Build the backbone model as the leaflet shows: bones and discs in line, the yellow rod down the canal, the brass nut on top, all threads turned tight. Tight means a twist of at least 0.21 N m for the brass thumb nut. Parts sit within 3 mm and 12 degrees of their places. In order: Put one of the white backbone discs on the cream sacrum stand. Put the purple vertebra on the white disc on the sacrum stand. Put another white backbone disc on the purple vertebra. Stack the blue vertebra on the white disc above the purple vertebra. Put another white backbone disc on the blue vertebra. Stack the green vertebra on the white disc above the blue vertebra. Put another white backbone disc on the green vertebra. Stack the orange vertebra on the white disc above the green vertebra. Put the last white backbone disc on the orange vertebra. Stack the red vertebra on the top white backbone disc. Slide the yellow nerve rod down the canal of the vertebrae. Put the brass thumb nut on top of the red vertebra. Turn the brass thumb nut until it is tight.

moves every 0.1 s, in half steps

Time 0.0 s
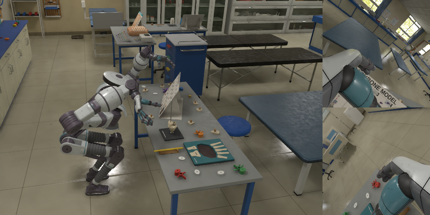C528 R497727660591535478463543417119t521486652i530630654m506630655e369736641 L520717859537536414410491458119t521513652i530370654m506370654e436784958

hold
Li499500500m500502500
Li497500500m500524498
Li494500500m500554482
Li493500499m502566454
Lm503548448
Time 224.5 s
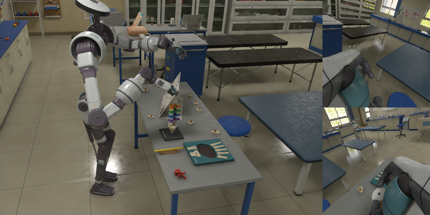C528 R529721723551573544565500424020t524530633i526585636m509555581e406740659 L560705876565571471459500409031t524477635i524406637m509446593e431697940

R490522445i500496499
R498526470
R506528489
R508518501
hold
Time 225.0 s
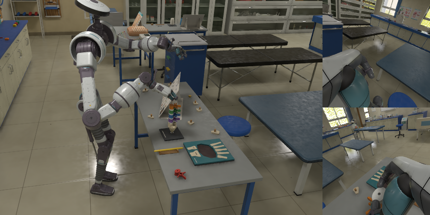C528 R529726718552573544564500423020t524530633i525585636m509555581e398738655 L560705876565571472460500409031t524477635i524406637m509446593e431697940

hold
hold
hold
R500502500502502499500
hold
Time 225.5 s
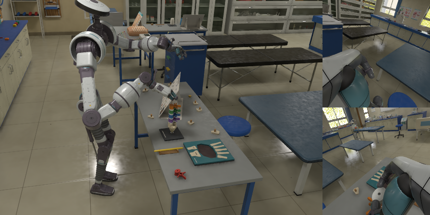C528 R529726718553573544564500423020t524530633i525585636m509555581e398739655 L560705876565571472460500409031t524477635i524406637m509446593e431697940

R498504501502502499500
R498502501500502500500
R498504501500504500500
R500506500502504499500
R500508500502504499500
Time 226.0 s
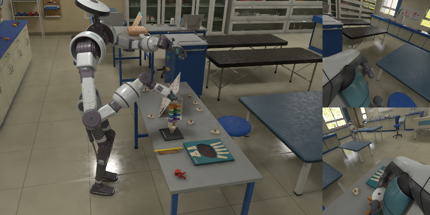C528 R529727718555572543562500421020t524530633i525585636m509555581e397740657 L560705876565571472460500409031t524477635i524406637m509446593e431697940

R500510500
R498510501500502500500
R498510501500502500500
hold
R500502500
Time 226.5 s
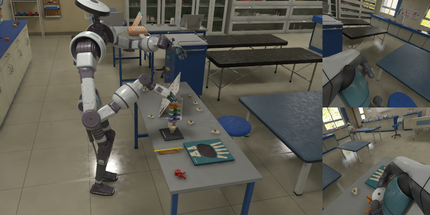C528 R528729718555572542560500420020t524530633i525585636m509555581e396741658 L560705876565571472460500409031t524477635i524406637m509446593e431697940

hold
hold
R502508499500502500500
R502518499
R501530502
R500532500e486504502
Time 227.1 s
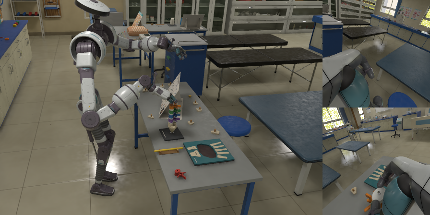C528 R529733718556572542560500420020t524530633i525585636m509555581e395743659 L560705876565571472460500409031t524477635i524406637m509446593e431697940

R500534500e484502500
R499530498
R500524500
R500518500
R500510500
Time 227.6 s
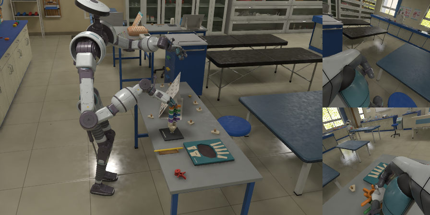C528 R529739718556572542560500420020t524530633i525585636m509555581e391743660 L560705876565571472460500409031t524477635i524406637m509446593e431697940

R500504500
hold
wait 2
Rt500501499i500498499
Rt500499500i500499500
Ri500501500
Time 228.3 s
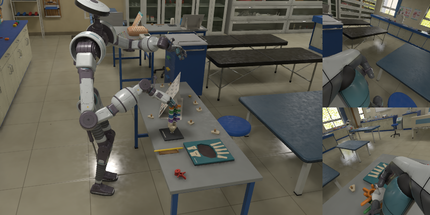C528 R529740718556572542560500420020t524530633i525586636m509555581e391744660 L560705876565571472460500409031t524477635i524406637m509446593e431697940

Rt500499500
Rt500499500i500501500
Rt500498500i500501500
Rt500494500i499506500m500500501
Rt500493503i499508501m500499505
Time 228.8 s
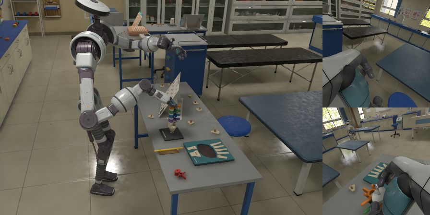C528 R529740718556572542560500420027t524525634i525590636m509555582e391744660 L560705876565571472460500409031t524477635i524406637m509446593e431697940

Rt500496502i499506501m500500507
Ri500502501m500500507
R497496497m500500506
R493492495
R491488492m500500503
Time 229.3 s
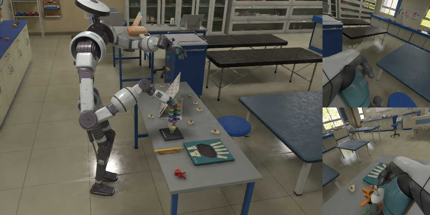C528 R528739717556572542560500420032t524522636i524594637m509555592e390743659 L560705876565571472460500409031t524477635i524406637m509446593e431697940

R488484492
R489484494m500500501
hold
R499498498
hold
hold
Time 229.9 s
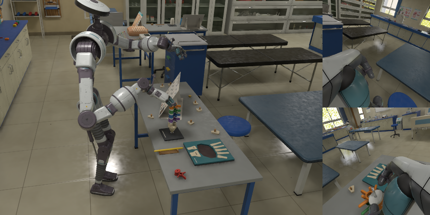C528 R526736716556572542560500420032t524522636i524594637m509555593e389742658 L560705876565571472460500409031t524477635i524406637m509446593e431697940

R485496486
R471494470e467476468
R461498446e444462454
R464506428502504499500e431460454
R475520410505514496500e421474476
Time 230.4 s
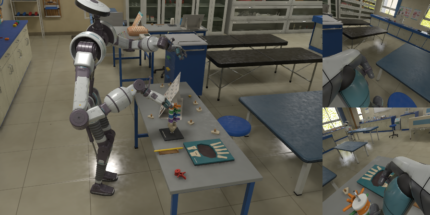C528 R519736705557571541558500419032t524522636i524594637m509555593e379736650 L560704876565571471459500409031t524477635i524406637m509446593e431697940

R487538400508524493500e425498505
R503552397511534491500e437524531
R513558399508538491500
R520558401503540492500
R524560402500540494500e500548558
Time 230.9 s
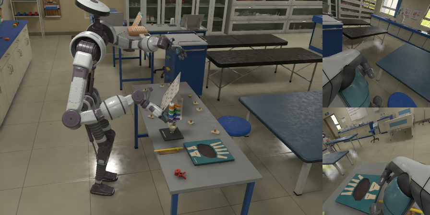C528 R521749678571565527533503406032t524522636i524594637m509555593e366741657 L560705876565571471459500409031t524477635i524406637m509446593e431697940

R527562403496540498500e518546554
R528560404491540502500e535542549
R526558405490540506500e546538547
R524556405489542509500e552532542
R517556403492542509500e554528538
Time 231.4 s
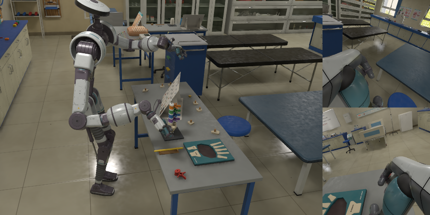C528 R527762655574568502505498400032t524522636i524594637m509555593e373749667 L560704876565571472460500409031t524477635i524406637m509446593e431697940

R510556401494542508500e551524535
R501554398497540505500e545520530
R497552399498540501500e539516527
R490554400502536499500e533512522
R491556404502532496500e529510518
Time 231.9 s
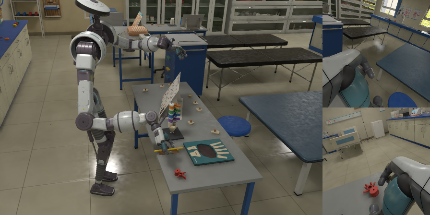C528 R526777627568570477470497405032t524522636i524594637m509555593e383754674 L560705876565571472460500409031t524477635i524406637m509446593e431697940

R493552413502526496500e529506512
R498552425502522496500e529504509
R507546441502516496500e531500505
R512544453500510497500
R518536469
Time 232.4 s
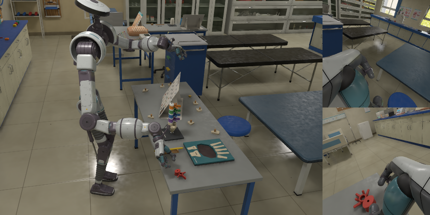C528 R526788611566568469457500410032t524522636i524594637m509555593e389754675 L560705876565571472460500409031t524477635i524406637m509446593e431697940

R518526481
R512516492
R506506498
hold
hold
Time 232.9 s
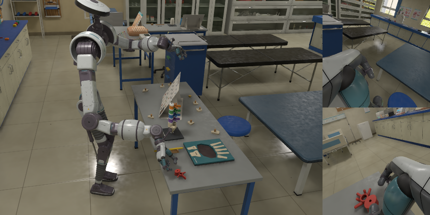C528 R528792608566568468457500410032t524522636i524594637m509555593e393754675 L560705876565571472460500409031t524477635i524406637m509446593e431697940

hold
R510512496t500501500i500499500
R520522493t500503499i500497499m500500499
R527528492t500501498i500499498m500499500
R527528492t500501500i500499500m500499500
R522528492t500503499i500497499m500500498
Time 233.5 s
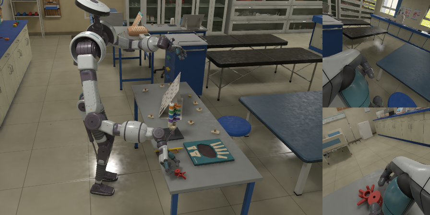C528 R533797606566568468457500410029t524524634i524592636m509554593e398754677 L560705876565571472460500409031t524477635i524406637m509446593e431697940

R516524494t500500499i500499499m500501500
R512518495t500501500i500499499
R509514498501498502500t500499499i500502499
R506510498i500501500m500500501
hold
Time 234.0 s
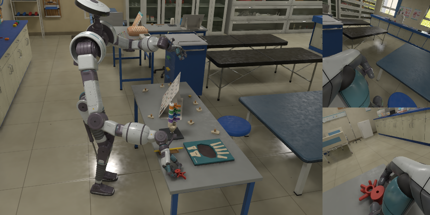C528 R536801605566569469458500409028t524525633i525592635m509555593e402753677 L560705876565571472460500409031t524477635i524406637m509446593e431697940

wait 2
Rt500503500i500497500
Rt500505500i500495500
hold
Rt500504500i501495500
Ri501495500
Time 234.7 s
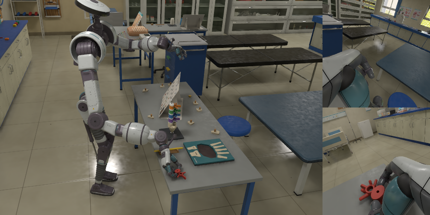C528 R536802605566569469458500409021t524530633i525586635m509555593e402753677 L560705876565571472460500409031t524477635i524406637m509446593e431697940

Rt500502500i501495500
Rt500499500i500499500
Rt500502499i500497498m500500497
Rt501505498i501495497m500499496
hold
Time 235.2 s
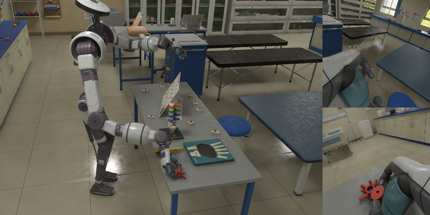C528 R536802605566569469458500409018t524531633i526584635m509555591e402753677 L560705876565571472460500409031t524477635i524406637m509446593e431697940

Rt501507498i501493498m500500496
Rm500500496
Rm500500496
Rt500506498m500500496
hold
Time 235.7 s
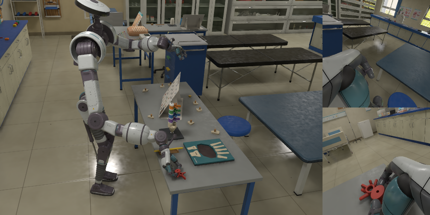C528 R536802605566569469458500409017t525532633i526584635m509554585e402753677 L560705876565571472460500409031t524477635i524406637m509446593e431697940

R500496500m500500496
R500482503e495496491
R500462506m500501497e492496488
R503440519501498502500e492496488
R505430533505496506500e494496490
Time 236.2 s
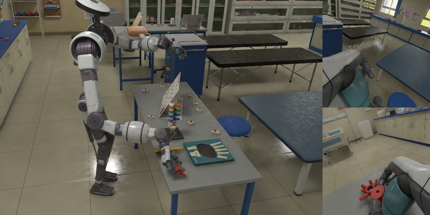C528 R536795607566569469458500409017t524532633i526584635m509555580e401753676 L560705876565571472460500409031t524477635i524406637m509446593e431697940

R509420553508490512500e499492487
R511416567509486519500e505490488
R513416579509482519500e508490488
R513418585507480515500e508492488
R511422586506476510500e502494487
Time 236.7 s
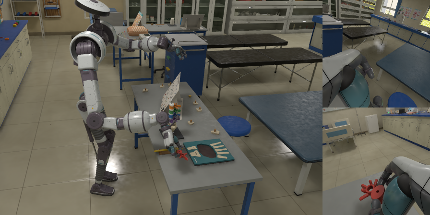C528 R538775624560578481468501405017t524532633i526584635m509555580e402751673 L560705876565571472460500409031t524477635i524406637m509446593e431697940

R508420586504474507500e497494487
R505420585503472500500e491492487
R504422587502472496500e487494488
R501424587502470493500e483494486
R497426588502468493500e480496486
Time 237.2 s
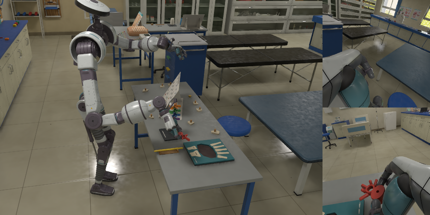C528 R540756646562578496490502400017t524532633i526584635m509555580e399750670 L560705876565571472460500409031t524477635i524406637m509446593e431697940

R495426589502466490500e476494484
R492428589504466489500e476494484
R490428589502464487500e476492484
R487432588502464487500e477492483
R485434593504464489500e479492482
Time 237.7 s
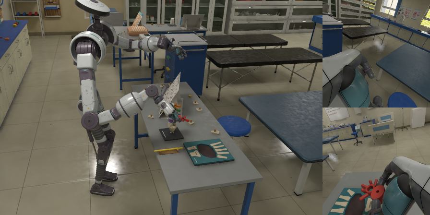C528 R538739666567573513516503401017t524532633i526584635m509555580e394748667 L560705876565571472460500409031t524477635i524406637m509446593e431697940

R481438594504464489500e483490483
R478442596504464489500e483490483
R473448597503464492500e484490485
R472456599502466493500e488490486
R472462599502466493500e489492488
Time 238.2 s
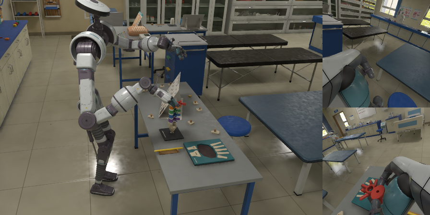C528 R532723693566567535546501411017t524532633i526584635m509555580e391746663 L560704876565571472460500409031t524477635i524406637m509446593e431697940

R472480593500468494500e486494491
R476490585502472496500e489498494
R485498571500478497500
R492510560500484497500
R503514546
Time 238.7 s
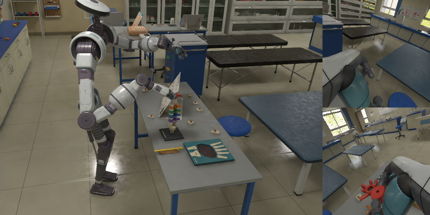C528 R527721713559565548563499423017t524532633i526584635m509555580e389746663 L560705876565571472460500409031t524477635i524406637m509446593e431697940

R508514533
R509508519
R504504507
hold
hold
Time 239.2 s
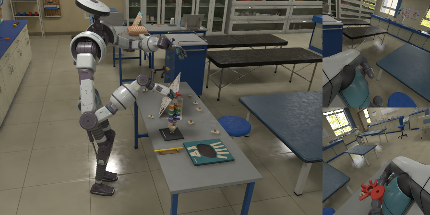C528 R528723718559564549564499423017t524532633i526584635m509555580e390748666 L560705876565571472460500409031t524477635i524406637m509446593e431697940

hold
hold
R500502500501500502500
R500506500501500504500
R500510500
R500510500
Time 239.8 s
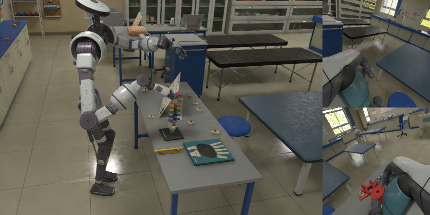C528 R528724718558565549564501423017t524532633i526584635m509555580e391748666 L560705876565571472460500409031t524477635i524406637m509446593e431697940

R500512500
R500510500498500501500
R500512500500500503500
R500510500
hold
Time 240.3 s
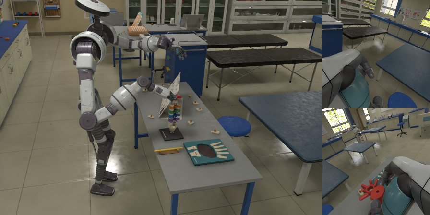C528 R528727718557566549564501423017t524532633i526584635m509555580e390749667 L560705876565571472460500409031t524477635i524406637m509446593e431697940

hold
hold
R500508500
R500516500e490498495
R498522501e487500498
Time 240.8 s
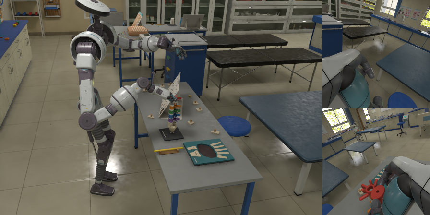C528 R528729718557566549564502423017t524532633i526584635m509555580e389749667 L560705876565571472460500409031t524477635i524406637m509446593e431697940

R500524500499500498500
R501524502
R500522500
R500516500
R500514500
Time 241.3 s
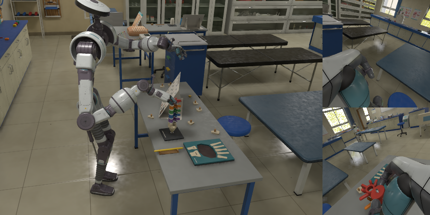C528 R528734718557566549564501424017t524532633i526584635m509555580e386750668 L560705876565571472460500409031t524477635i524406637m509446593e431697940

R500508500
hold
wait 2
Rt500503499i501496499
Rt499500500i500499500
Rt500499500i500501500
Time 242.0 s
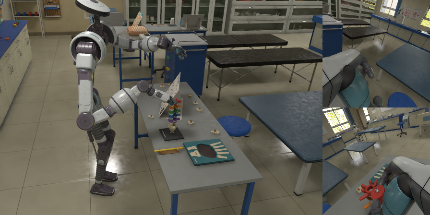C528 R528735718557566549564501423018t524532633i526584635m509555580e385750668 L560705876565571472460500409031t524477635i524406637m509446593e431697940

Rt500499500
Rt500499500i500501500
Rt500498500
Rt500494500i499505499m500500501
Rt500491501i499509500m500499506
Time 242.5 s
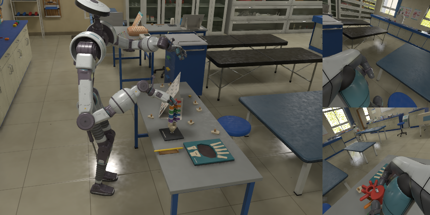C528 R528735718557566549564501424021t524529633i525586635m509555580e385750668 L560705876565571472460500409031t524477635i524406637m509446593e431697940

Rt500495501i499507501m500500507
Ri500503501m500500508
R499498498m500500507
R493494495i500499500m500500506
R489488491
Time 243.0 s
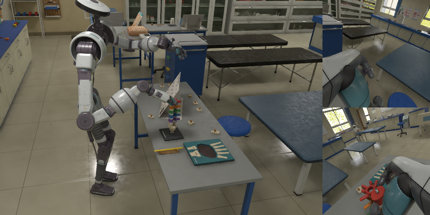C528 R528735718557566549564501424031t524523634i525593636m509554591e385750668 L560705876565571472460500409031t524477635i524406637m509446593e431697940

R487484488
R488486489
hold
hold
hold
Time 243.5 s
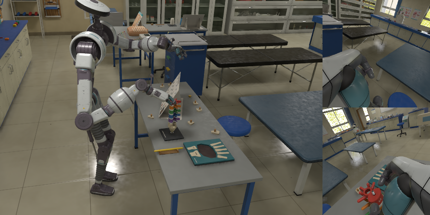C528 R526732716557566549564501423031t524523634i524593636m509555593e383749666 L560705876565571472460500409031t524477635i524406637m509446593e431697940

R488496489
R474494473
R462498453e443468459
R457508439e432464458
R463524427503510503500e429476477
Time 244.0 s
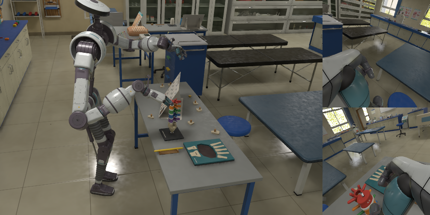C528 R519732708558566549564500423030t524523634i524593636m509555593e374744659 L560704876565571471459500409031t524477635i524406637m509446593e431697940

R473548420502520506500
R490564421502530506500
R498580428502536509500
R499590438497536508500e482540558
R493592443491532508500e482532553
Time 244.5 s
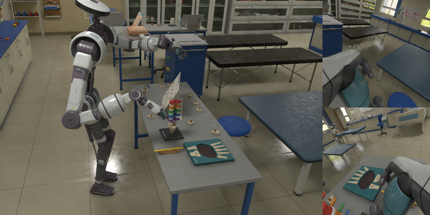C528 R516748689563568536545505411030t524523634i524593636m509555593e363748667 L560705876565571471460500409031t524477635i524406637m509446593e431697940

R475588444487526506500e462520541
R457580442486520505500
R445572437490518504500
R441568432496520501500
R445562431499522498500e439502537
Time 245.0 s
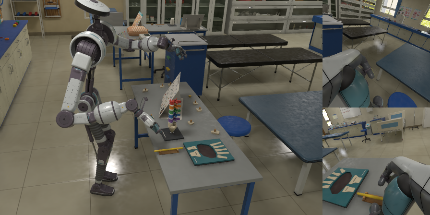C528 R505768673566573519528499404030t524523634i524593636m509555593e349750675 L560705876565571471459500409031t524477635i524406637m509446593e431697940

R452564433500522497500e448504538
R465562438500520497500e465508536
R472560447503518497500e478512538
R487552461502512499500e492510528
R498548470500508500500e501510520
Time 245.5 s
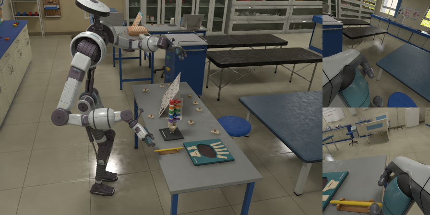C528 R497781659569572510514500401030t524523634i524593636m509555593e341751683 L560705876565571472460500409031t524477635i524406637m509446593e431697940

R504542480e508508512
R506536492500502500500e509510513
R506518498e507506508
hold
hold
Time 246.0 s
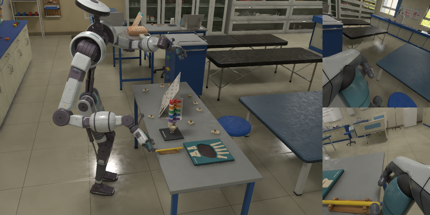C528 R498790655569572509512500401030t524523634i524593636m509555593e342753685 L560705876565571472460500409031t524477635i524406637m509446593e431697940

hold
hold
R508512503t500502499i500498499
R515522505t500505499i501495499
R519530507t500508499i501492500
R515532505t500509499i501495500
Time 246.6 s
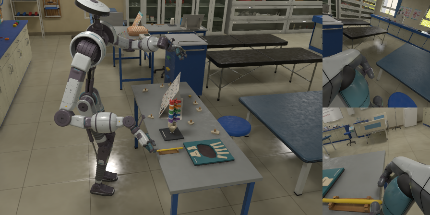C528 R500793656569572508512500401024t524527634i525588635m509555593e344754687 L560705876565571472460500409031t524477635i524406637m509446593e431697940

R512530505t500503500i501495500
R511526504t500501500i500497500e512508508
R508520503e508504503
R506516500t500502500
R503508500t500500499i500498499
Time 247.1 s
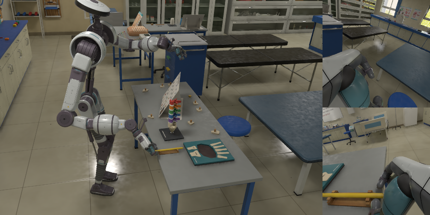C528 R503799657569572508512500401017t524532633i526583635m509555593e347756689 L560705876565571472460500409031t524477635i524406637m509446593e431697940

Rt500502499i501496499m500499497
Rt500501500i500499500m500499500
Rt500502500i500499500
Rt500500501i500502501m500500502
Rt500502500i501497500
Rt500504500i501495500
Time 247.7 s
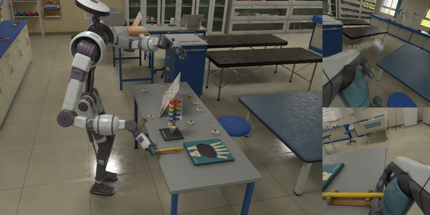C528 R503800657569572508512500401013t524534633i526581635m509554593e347756689 L560705876565571472460500409031t524477635i524406637m509446593e431697940

Rt500505500i500495500
Ri500495500
Ri500495500
Rt500502500i501495500
Rt500503500i501495500
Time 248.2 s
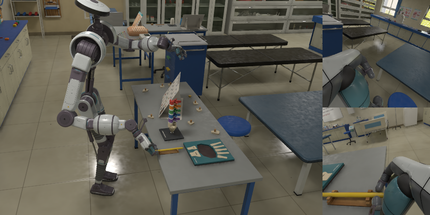C528 R503800657569572508512500401003t525539633i527572635m509554593e347756689 L560705876565571472460500409031t524477635i524406637m509446593e431697940

Rt500504500i501495500
Rt499504500i500495500
Rt500500499i499500500
Rt500502498i500498498m500500499
Rt501505497i501496497m500500496
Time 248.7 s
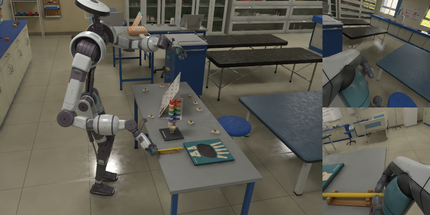C528 R503800657569572508512500401000t524541633i527569635m509554593e347756689 L560705876565571472460500409031t524477635i524406637m509446593e431697940

Rt501507497i501493496
Ri501494497m500500496
Rt501508497i502493497m500500496
Rt500505498i501495498m500500496
Rt500503499i500497499m500500496
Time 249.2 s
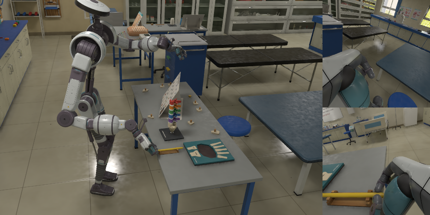C528 R503800657569572508512500401000t524543633i528568635m509554586e347756689 L560705876565571472460500409031t524477635i524406637m509446593e431697940

Rm500500496
Rm500500496
R500498500m500500497
R500480500i501496498m500501497
R501460502t501504499i501495498
